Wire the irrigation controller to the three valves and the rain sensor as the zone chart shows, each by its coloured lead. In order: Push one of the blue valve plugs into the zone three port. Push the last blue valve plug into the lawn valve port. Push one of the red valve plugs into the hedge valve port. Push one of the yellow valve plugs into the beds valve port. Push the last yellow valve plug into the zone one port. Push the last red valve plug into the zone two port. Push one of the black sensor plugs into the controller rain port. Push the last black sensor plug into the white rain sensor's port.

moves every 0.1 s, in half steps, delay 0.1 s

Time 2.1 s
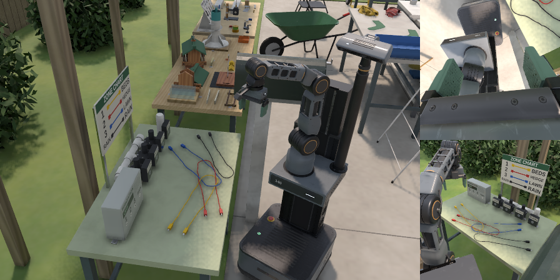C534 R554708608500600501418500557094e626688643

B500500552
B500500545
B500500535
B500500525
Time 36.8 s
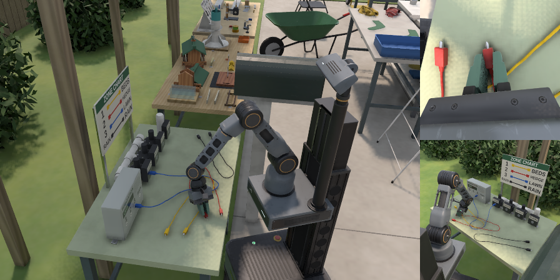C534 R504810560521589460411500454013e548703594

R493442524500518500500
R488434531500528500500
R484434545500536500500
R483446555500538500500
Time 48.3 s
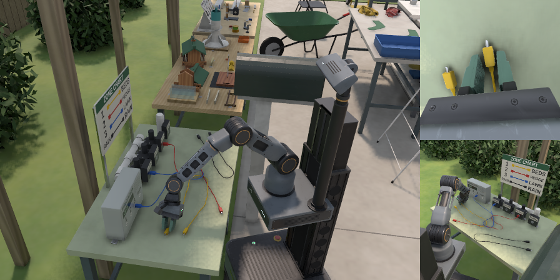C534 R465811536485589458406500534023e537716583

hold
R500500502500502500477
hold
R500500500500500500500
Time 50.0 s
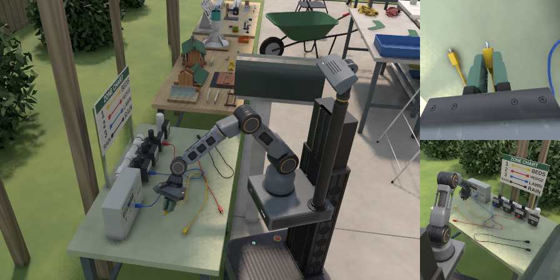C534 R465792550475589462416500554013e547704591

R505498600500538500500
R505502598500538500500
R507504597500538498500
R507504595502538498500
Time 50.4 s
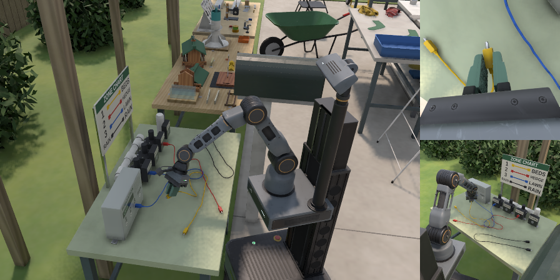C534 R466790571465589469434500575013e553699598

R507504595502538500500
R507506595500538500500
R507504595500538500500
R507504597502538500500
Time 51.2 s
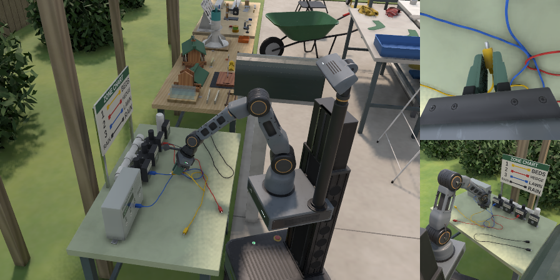C534 R469792612455589492484500599013e559696609

R495512602502534500500
R479516591500530500500
R466518570500522500500
R457520548502514500500
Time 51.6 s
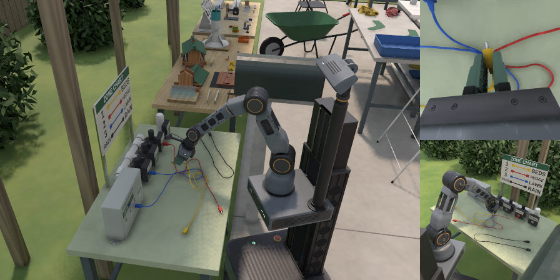C534 R469794634454589504509500600013e556697615

R459518524502508500500
R467516512
R482508505
hold
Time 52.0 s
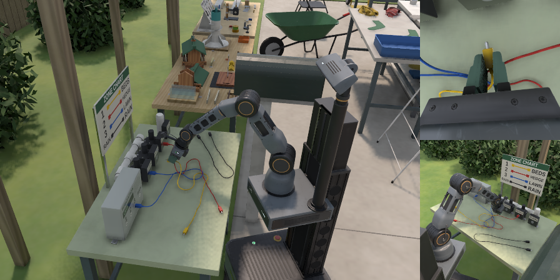C534 R461798641455589508517500599013e549703618

hold
R500500498
R498500500
R494498504
R490498507
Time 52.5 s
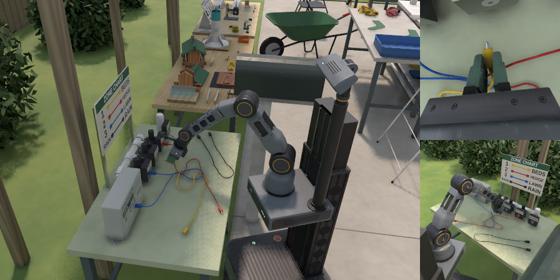C534 R460798641455589508516500599013e548703618

R483498511
R479496515
R475496515
R473498515
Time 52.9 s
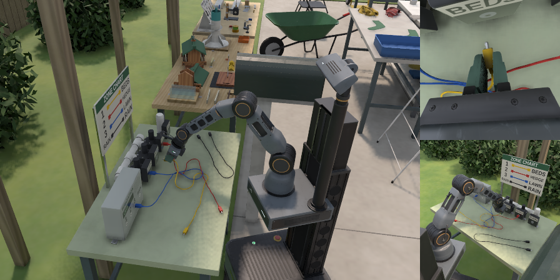C534 R456798643455589508516500599013e546705619

R473498511
R478498507
R482498503500498502500
R486500501
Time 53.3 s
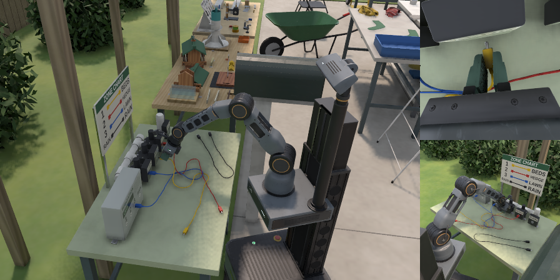C534 R451798646455589508516500599013e543708620

R488500501
R488498501
R486498503
R484500501
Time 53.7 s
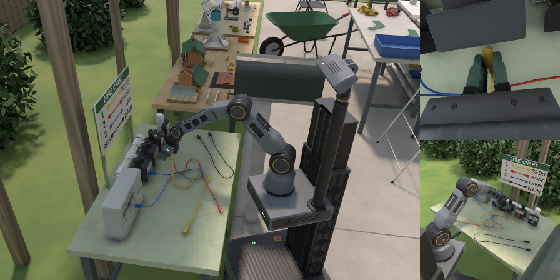C534 R449798646455589507516500599013e541709621

R482500503500500502500
R480500503
R478500503
R480500503
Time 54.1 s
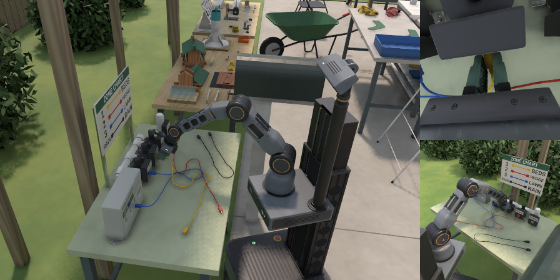C534 R448798646456589507516500599013e540710621

R478500503
hold
hold
R486500501
R494500502
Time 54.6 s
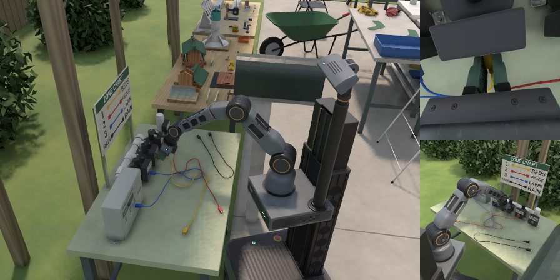C534 R448798646456590507516500599013e540711621

R498500500
R502500500
R502500498
hold
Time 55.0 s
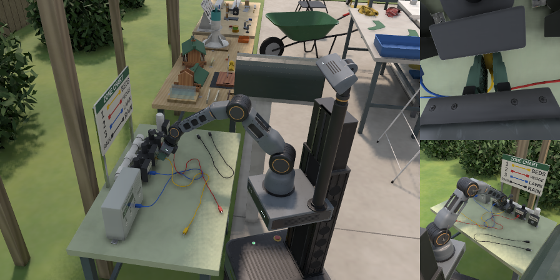C534 R448798646455589507516500599013e540710621

hold
R502498498500500500515
hold
hold
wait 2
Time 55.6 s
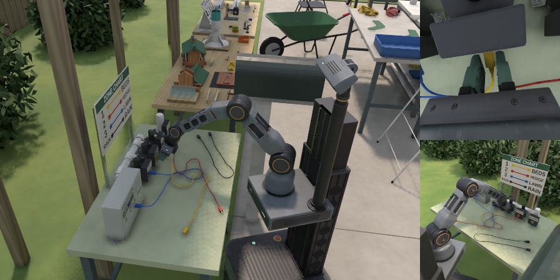C534 R448797646454589507516500599025e541710621

hold
R508492498
R520476495
R535460484500496500526
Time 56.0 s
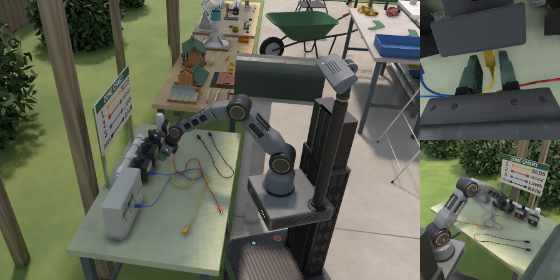C534 R448797646455589507516500599028e541709621

R546448464500490500500
R547454440500482500500
R544470418500472500500
R537486406500466498500
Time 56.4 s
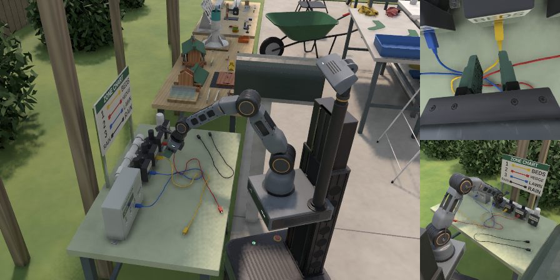C534 R457787639454589504509500600028e551701617

R529496401500462498500
R525500403500462500500
R523502407498462500500
R523502409498462500500
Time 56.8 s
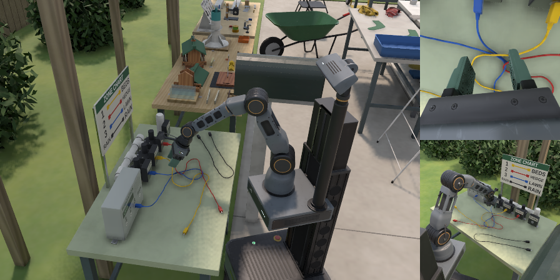C534 R464786618455589492483499598054e558696611

R523502411500462500500
R525502413500462498500
R523500415500464498500
R523502415498464500500
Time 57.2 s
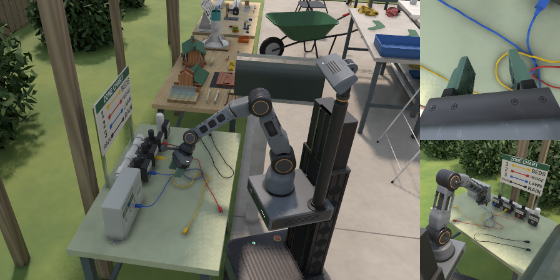C534 R469786599459589480456500590054e561695606

R525502415498462500500
R525502415500462500500
R525502413500462500500
R525506409500462500500
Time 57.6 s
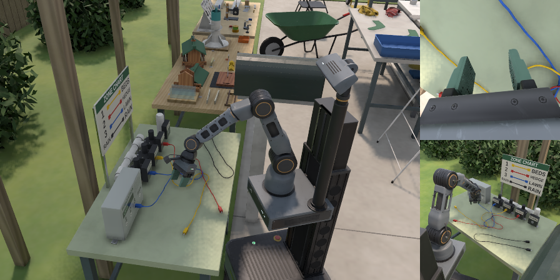C534 R474786581466589470434500575054e561695602

R527512407500464500500
R529518409498466500500
R531524416498466500500
R528528425500472500500
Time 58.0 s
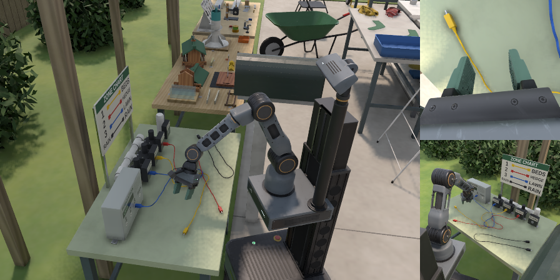C534 R479789562475589462416500554054e560696597

R523530437500478500500
R519526451500484500500
R512522465
R509514476
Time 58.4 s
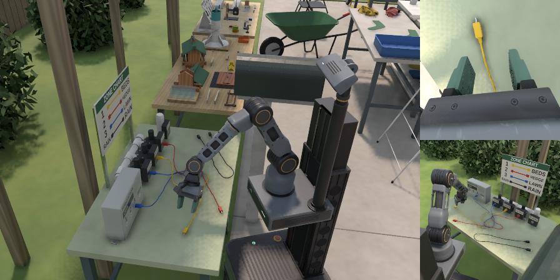C534 R484795548482589458408500539054e557698592

hold
hold
hold
hold
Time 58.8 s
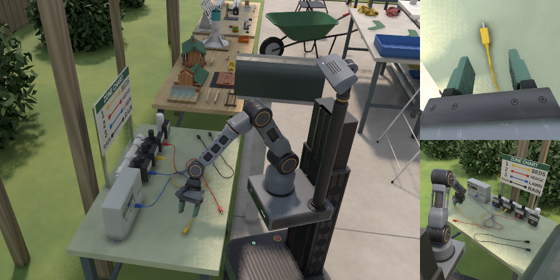C534 R486797545482589458408500538054e556699590

R500500500
R500502498500500500469
R499514490
R497526482
R497538476
R498544472
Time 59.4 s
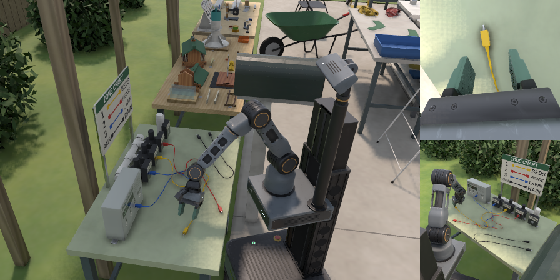C534 R485800543482589458408500539052e554700589

R497542474
R495536478
R497526486
R496518492
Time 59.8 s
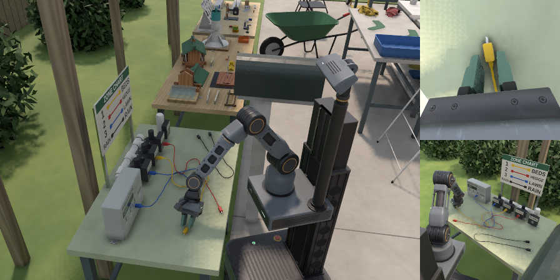C534 R485808538482589458408500538023e549705584

R498510496
hold
hold
R500498500500500498477
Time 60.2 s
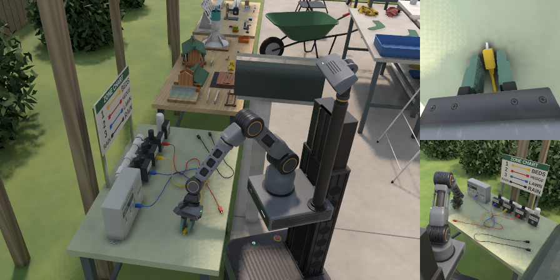C534 R484811536482589458408500539023e548706583

hold
hold
hold
hold
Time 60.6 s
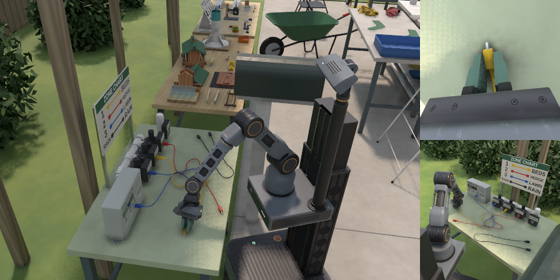C534 R484811536483589458408500538014e548706583

hold
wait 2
R498484500498504500500
R494466500498508500500
R490454497498516496500
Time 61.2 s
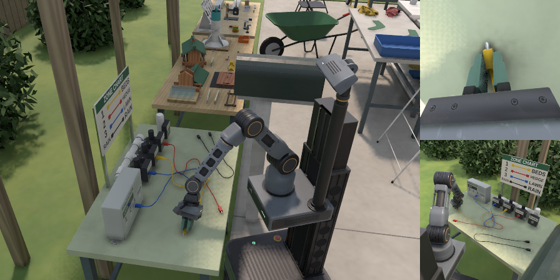C534 R484810536483589458408501539013e548706584

R486452495496526494500
R480454493494534492500
R476458491494536492500
R471464488494538492500
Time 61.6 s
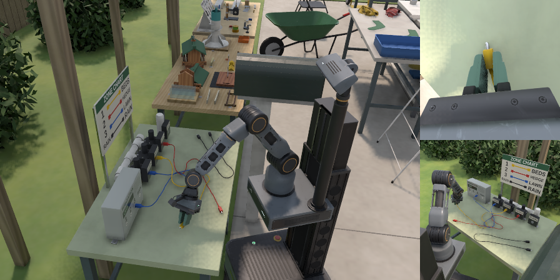C534 R481800536479589459417505555013e552703585

R467470486492538492500
R465478484492538492500
R463486482492538494500
R461494482492538496500
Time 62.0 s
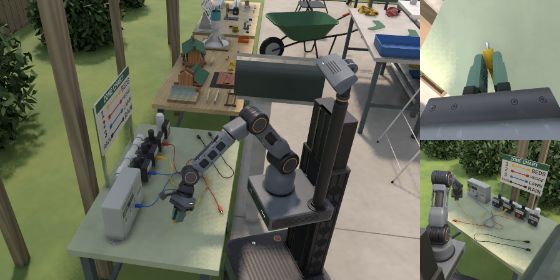C534 R474793533473588462435513575013e552703584

R459498484490538495500
R459500484490536495500
R459502484490538495500
R459504486490538495500
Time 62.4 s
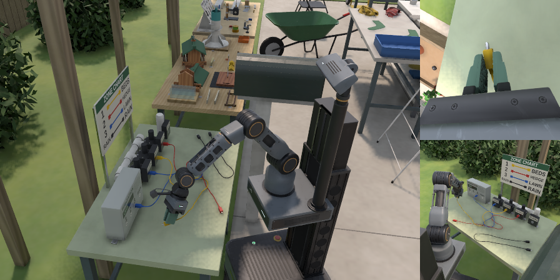C534 R466793529466587464458520589013e548707581

R459504486488538497500
R456506490488538499500
R454508492490538499500
R452508493490536499500
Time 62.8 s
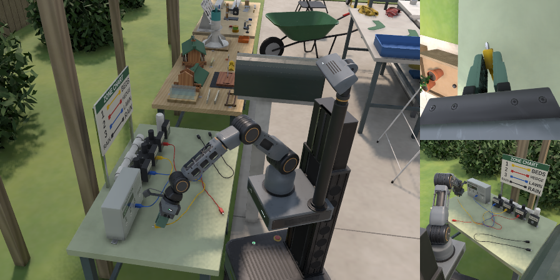C534 R457794526459585468485528595013e544711578

R454506496490532499500
R458506500492528502500
R462508502494524502500
R464508504496516500500
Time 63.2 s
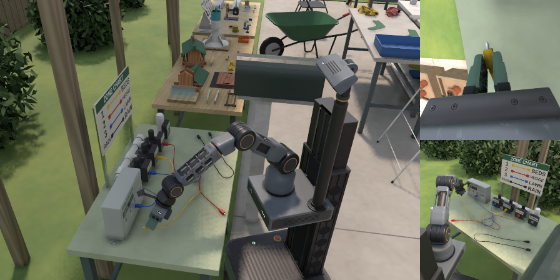C534 R447795525452584473508534594013e539717576

R468508504498508500500
R482504503
hold
hold
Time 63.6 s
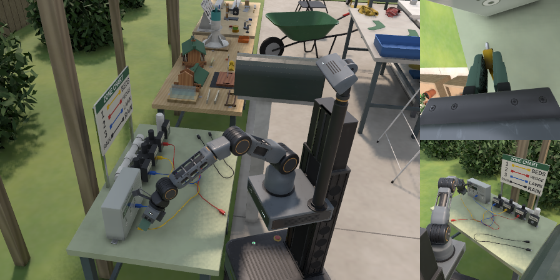C534 R441797526450583476515536592013e535722575

R500500500
hold
R496500504
R490500507
R483502513
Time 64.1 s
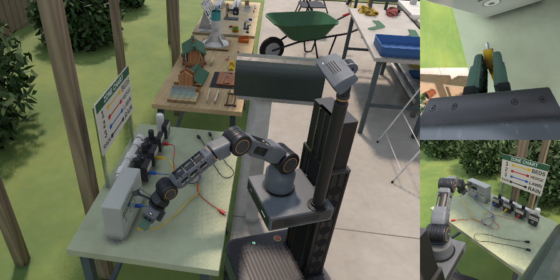C534 R441797526450583476515536592013e535722575

R479502517
R475502517
R473500515
R475500511
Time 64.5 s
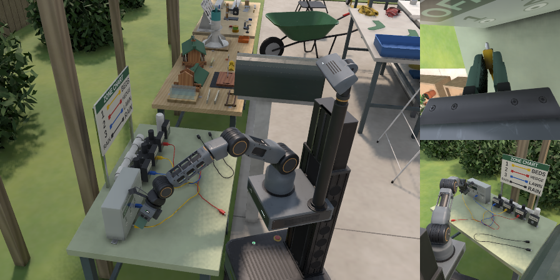C534 R436797529450583476515536592013e533725576

R477500509
R482500505
R486500501
R490500501
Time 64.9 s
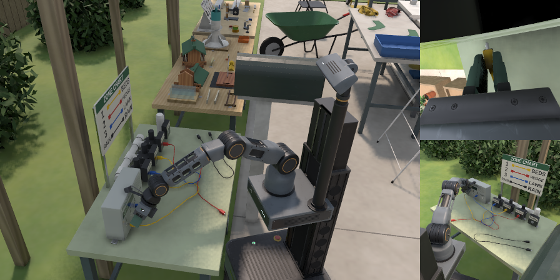C534 R432797531450583476515536592013e530729577

R490500501
R488500501
R486498501
R486498501
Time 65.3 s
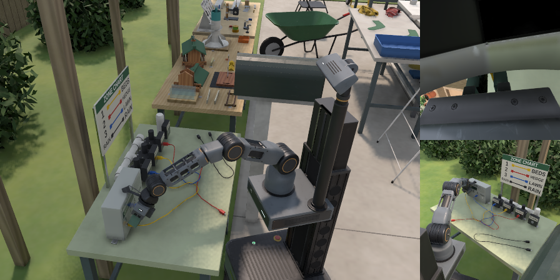C534 R430798531451583476515536592013e529731576

R482498503
R480498503
R482498503
R482498503500502504500
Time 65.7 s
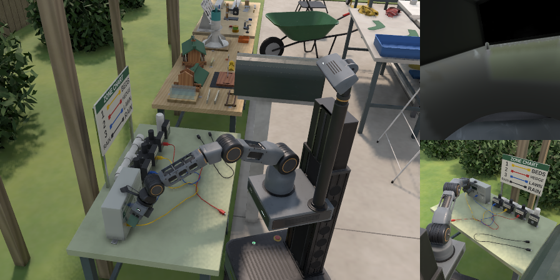C534 R429798532451584476515535592013e528733576

hold
hold
R490498501
R496498502
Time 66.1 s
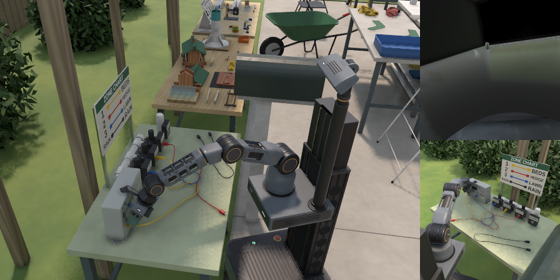C534 R429797532451584476515535592013e528733576

R500498502
R502498500
R504498500
hold
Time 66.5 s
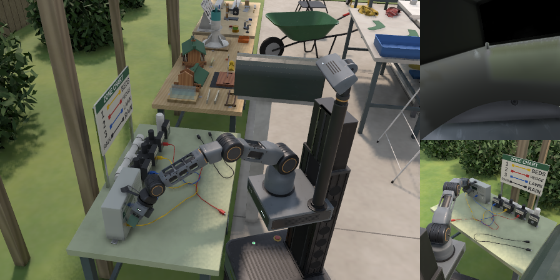C534 R429798532450583476515536592013e528732576

hold
R500498500500500500500 B500500500
hold
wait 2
R500498502500500500515
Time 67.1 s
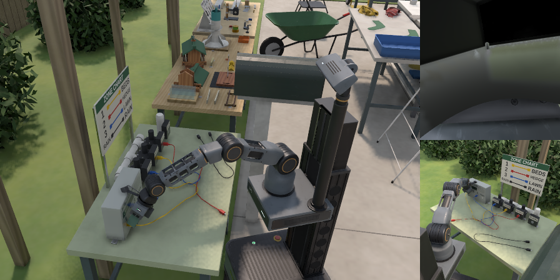C534 R429798532450583476515536592013e528732576

hold
hold
hold
hold
hold
